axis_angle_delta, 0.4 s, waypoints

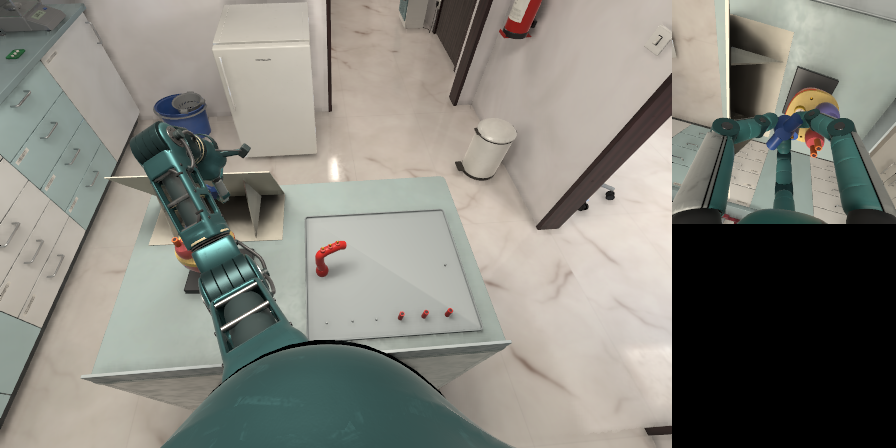R 629 236 1149, 13 5 -99, -94 31 -11, 19, tips 0 -17 151, 16 9 151, -16 9 151. Base. Head -5 54. Camera 103 -6 1721, 58 -5 -81, -9 -100 0

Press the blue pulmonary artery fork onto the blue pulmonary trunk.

position: -2.3 8.2 -3.5; rotation: -0.06 -0.10 0.99 18.1; gripper: 0.5; thumb: 0.0 2.3 -1.3; index: -2.9 -1.7 -2.1; middle: 2.9 -1.7 -2.1
base: 0.0 0.0 -0.1
head: 0.1 0.0
